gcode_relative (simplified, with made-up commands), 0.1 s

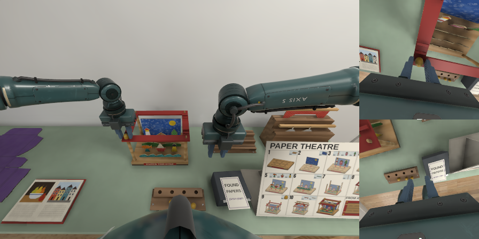R 380 -121 243, 0 0 -100, 0 -100 0, 30. L 491 221 207, 0 0 -100, 1 -100 0, 29. Base. Head 0 41. Camera 113 0 626, 75 0 -66, 0 -100 0

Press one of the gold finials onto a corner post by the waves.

T2 G91 G1 X0.0 Y0.0 Z1.0
